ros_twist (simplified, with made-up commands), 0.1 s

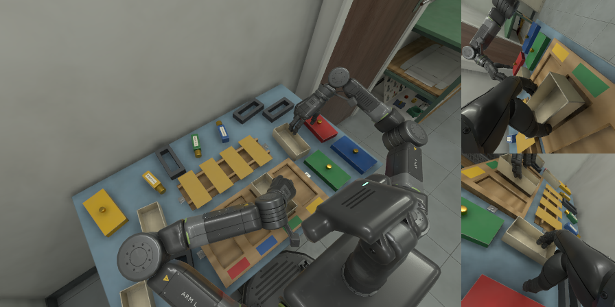R 521 -356 866, 0 1 -100, 11 99 1, 84, tips 15 -2 125, 23 96 125, 6 96 125, -10 40 66, -21 39 60. L 363 -56 873, 41 0 -91, 0 100 0, 68, tips 15 -5 124, 24 -88 125, 6 -89 126, -10 -41 58, -22 -41 52. Base. Camera 206 227 1586, 45 -31 -84, -58 -81 -1

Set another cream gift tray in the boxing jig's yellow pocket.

right_twist: {linear: {x: -0.007, y: 0.059, z: 0.005}, angular: {x: 0.00, y: 0.00, z: 0.00}}
right_gripper: {position: 0.084}
right_thumb: {thumb_x: 0.000, thumb_y: 0.000, thumb_z: 0.000}
right_index: {index_x: 0.000, index_y: 0.000, index_z: 0.000}
right_middle: {middle_x: 0.000, middle_y: 0.000, middle_z: 0.000}
right_ring: {ring_x: 0.000, ring_y: 0.000, ring_z: 0.000}
right_little: {little_x: 0.000, little_y: 0.000, little_z: 0.000}
left_twist: {linear: {x: 0.003, y: 0.003, z: -0.022}, angular: {x: 0.00, y: 0.00, z: 0.00}}
left_gripper: {position: 0.054}
left_thumb: {thumb_x: 0.000, thumb_y: 0.000, thumb_z: 0.000}
left_index: {index_x: 0.000, index_y: 0.000, index_z: 0.000}
left_middle: {middle_x: 0.000, middle_y: 0.000, middle_z: 0.000}
left_ring: {ring_x: 0.000, ring_y: 0.000, ring_z: 0.000}
left_little: {little_x: 0.000, little_y: 0.000, little_z: 0.000}
cmd_vel: {linear: {x: 0.000, y: 0.000}, angular: {z: 0.00}}
